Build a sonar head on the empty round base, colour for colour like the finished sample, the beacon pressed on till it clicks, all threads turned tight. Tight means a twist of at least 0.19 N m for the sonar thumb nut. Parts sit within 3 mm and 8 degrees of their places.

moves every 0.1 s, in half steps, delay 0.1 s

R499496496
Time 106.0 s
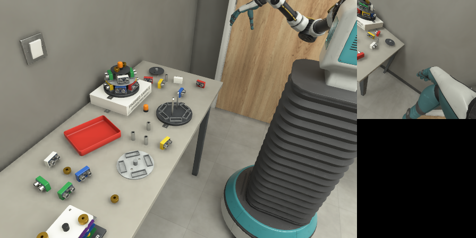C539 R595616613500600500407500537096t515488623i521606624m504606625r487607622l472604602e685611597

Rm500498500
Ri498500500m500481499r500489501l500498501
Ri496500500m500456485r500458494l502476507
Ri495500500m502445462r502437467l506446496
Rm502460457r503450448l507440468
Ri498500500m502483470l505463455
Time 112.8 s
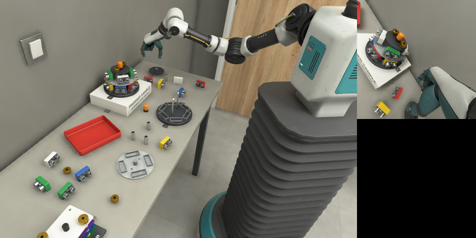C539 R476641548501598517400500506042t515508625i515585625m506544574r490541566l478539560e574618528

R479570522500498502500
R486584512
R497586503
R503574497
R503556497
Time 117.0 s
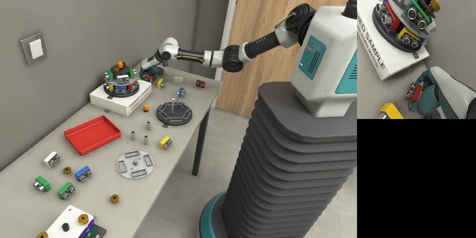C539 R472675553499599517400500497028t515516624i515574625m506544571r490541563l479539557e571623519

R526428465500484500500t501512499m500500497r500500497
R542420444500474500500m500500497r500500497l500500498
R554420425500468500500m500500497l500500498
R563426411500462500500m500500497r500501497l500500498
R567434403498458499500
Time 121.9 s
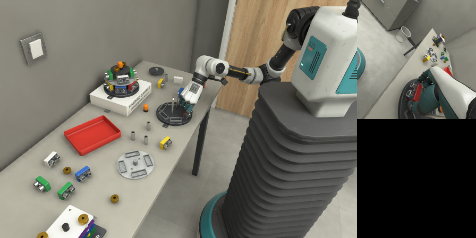C539 R523673480481598508464501407028t514516624i515574625m506545563r490543556l478542551e614640515

hold
hold
hold
Rt501506499i501494499
Rt501500500i500499500
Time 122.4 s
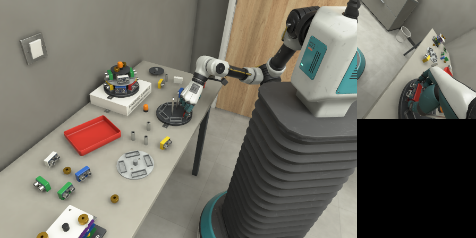C539 R523673480481598508464501407028t514516624i515574625m506545563r490543556l478542551e614640515

Rt500498500i500502500
Rt500496500i500504500
Rt500495500i500507500m500499503r500499502l500499501
R499498496t500497500m500500506r500497504l501498505
Rt501499500m500499507r500499505l500499503
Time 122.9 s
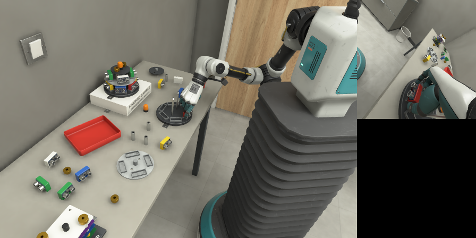C539 R523674480481598508464501407036t514511624i515580625m506544565r490542557l478541552e614640515

Rm500500506r500499503l501499505
R500488498m500500505r500500502l501499504
R500472500m500500503r500500502
R499452502500504500500m500500502r500500502l500500502
R495432505500510498500r500500502
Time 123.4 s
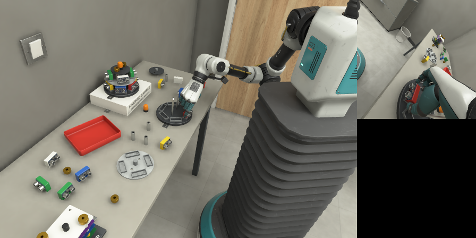C539 R523670480481598508464501407037t515511624i515582625m506544574r490541562l479539558e614639516

R489420513499524496500r500500502l500500501
R482418527499542494500r500500502
R475428539497558495500
R471440548495566495500r500499501
R469456551492572494500r500499501
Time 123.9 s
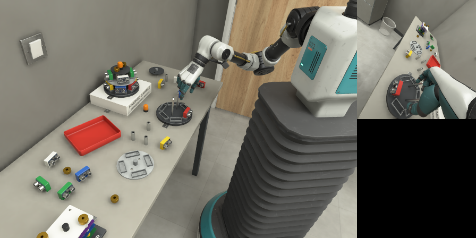C539 R519652488488599512435501424037t515511624i515582625m506544574r490541565l478539559e608631529

R471466550493572496500
R471476550493572496500
R471482550491572498500
R469488551491574498500
R470490553492574500500
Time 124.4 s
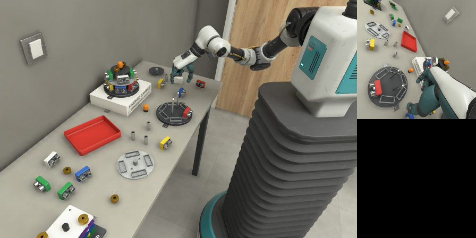C539 R512645501499600508402500478037t515511624i515582625m506544574r490540566l478539559e604627533

R472496552492574500500
R472500554492572500500
R472502552492572502500
R474504554493572504500
R474508552493574506500
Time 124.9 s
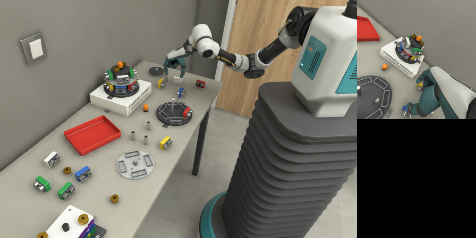C539 R504645515500600499409501542037t515511624i515582625m506544574r490540566l478539559e597633523

R474512552495572505500
R473514550495572505500
R475518551496572507500
R475522551498572507500
R475526551498572507500
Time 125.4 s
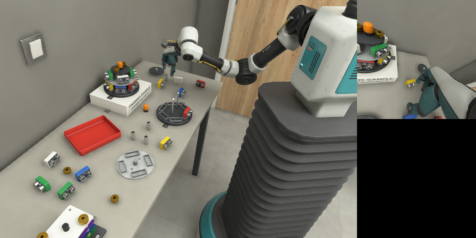C539 R497649529493600495453501588037t515511624i515582625m506544574r490540566l478539559e586635513

R475530549500572508500
R476536547500568508500
R479542540502560508500
R484548535502552508500
R489548523501538506500
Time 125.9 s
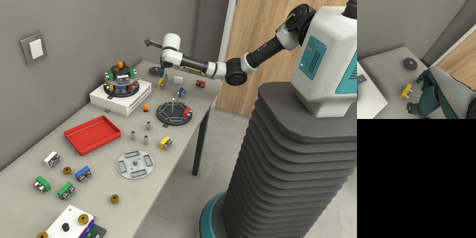C539 R490659542485599501510500599037t515511624i515582625m506544574r490540566l478539559e573632505

R495542512501520504500
R499528504502508501500
hold
R502498500
R501496498
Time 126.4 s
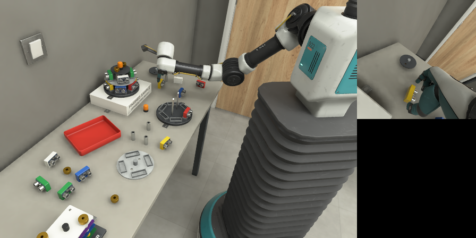C539 R488667545483599504524500597037t515511624i515582625m506544574r490540566l478539559e569631502

hold
hold
hold
R504494499
hold
R504494499
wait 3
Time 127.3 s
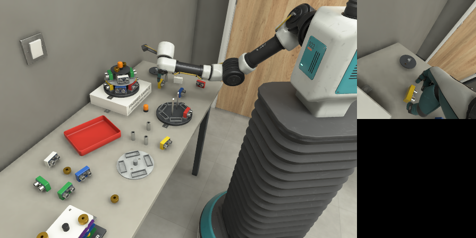C539 R488667545483599504524500597037t515511624i515582625m506544574r490540566l478539559e569631502

R500504502t500497500i500503500
R499510506498502500500
R500514508
R499514506
R500522502
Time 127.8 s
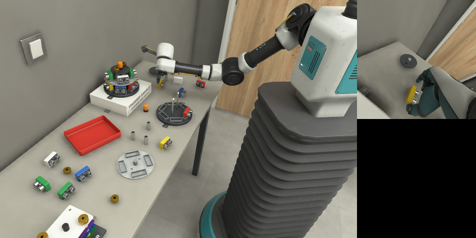C539 R488670546483599504525501597041t515508624i515585625m506544574r490540566l478539559e569631502

R502528500
R503526497
R503518497
R501508498
hold
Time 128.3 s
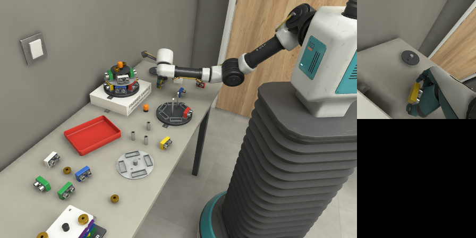C539 R488676546483599504525501597041t515508624i515585625m506544574r490540566l478539559e569631501

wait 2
Rt500506500i500494500
hold
Ri500495500
Rt500504500i500495500
Ri500495500
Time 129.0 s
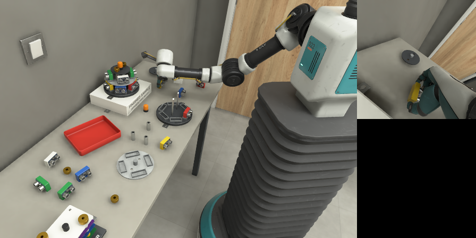C539 R488677546483599504525501597033t515513624i515580625m506544574r490540566l478539559e569631501

Rt500503500i500495500
Rt500499500i501500500
Rt501504500i501496500
Rt501508499i501492499m500500497r500501498l501500498
Rt501512498i501488498r500500497
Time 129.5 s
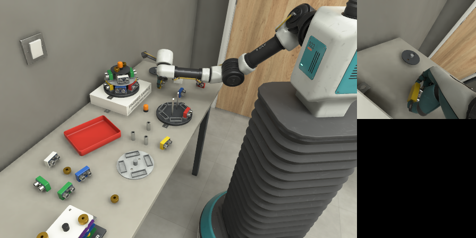C539 R488677546483599504525501597030t515515624i515576625m506544574r490540566l478539559e569631501

R503488497500498500500t501511499m500500497r500500497l501500497
R504472493500494500500t501512499i501488498m500500497r500500497
R505458478500484502500m500500497r500500497l500500498
R507454459500468500500m500500497r500500497l500500498
R508454440500452500500t500512498m500500497r500500497l500500498
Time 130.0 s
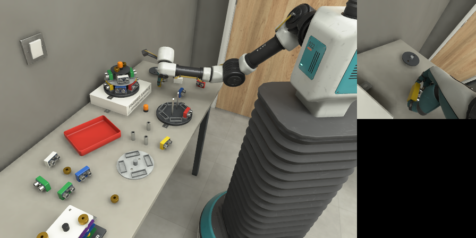C539 R488672545483598503520501598028t515517624i515575625m506544569r490540561l479539556e571632502

R509454426500440500500
R510458423500438500500m500500497r500501497l500501498
R510460430500442500500
R507468443500454500500
R504476458500466500500m500501498r499501499l500501499
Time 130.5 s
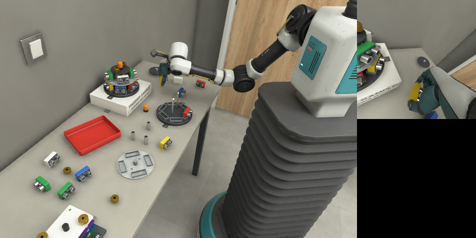C539 R490662527484599495471500596028t515517624i515575625m506544565r491541557l479540553e583639502

R504484472500478500500
hold
R501496496r500502499l500501499
hold
hold
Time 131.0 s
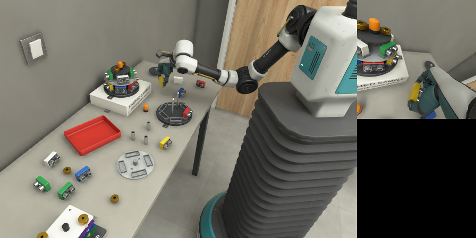C539 R491659521485599492455500589028t515517624i515575625m506545563r490543556l478542551e585640501

B500501499
B502506492
B505516480
B509528465
B512539452
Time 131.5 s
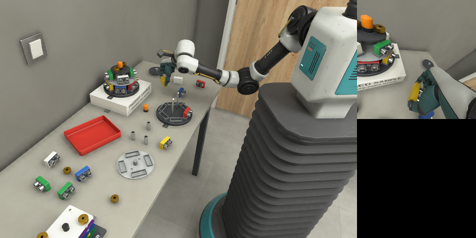C539 R494659523484598492459501591028t515517624i515575625m506545563r490543556l478542551e586640499

B515547442
B518554433
B519556429
B520558426
B520556428
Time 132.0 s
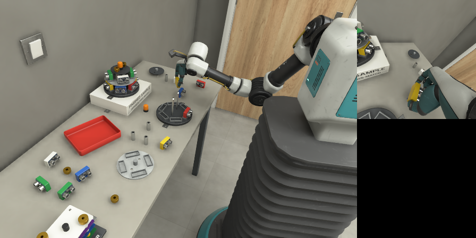C539 R512658522483598497482500598028t515517624i515575625m506545563r490543556l478542551e596640480

B519553432
B516546441
B513539450
B509528464
B505518477
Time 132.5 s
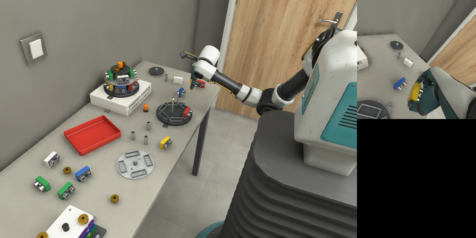C539 R528658519483599501504500600028t515517624i515575625m506545563r490543556l478542551e602640458

hold
hold
hold
hold
hold
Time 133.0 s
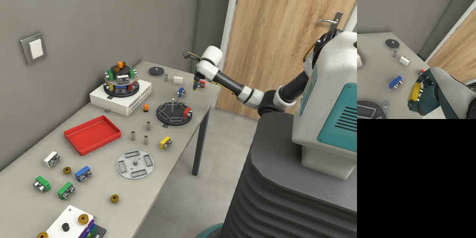C539 R531659520483599501507500600028t515517624i515575625m506545563r490543556l478542551e602640455

hold
R495498487500490500500
R490502478500480500500
R485506463500466500500
R477506448500456500500
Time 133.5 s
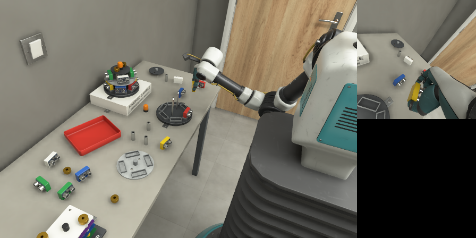C539 R529659516483599499497500600028t515517624i515575625m506545563r490543556l478542551e603640453

R472510435500444500500
R466514430500438500500
R469518431500442500500
R472520445500452502500
R482526461500466502500
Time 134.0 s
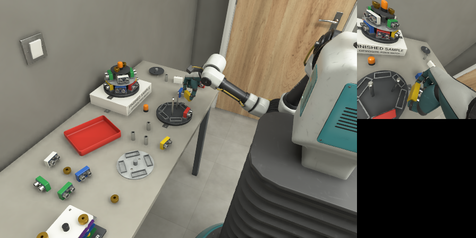C539 R522664500486599492451500587028t515517624i515575625m506545563r490543556l478542551e607644446

R490526476500478500500
R495516489
R499504494
hold
hold
hold
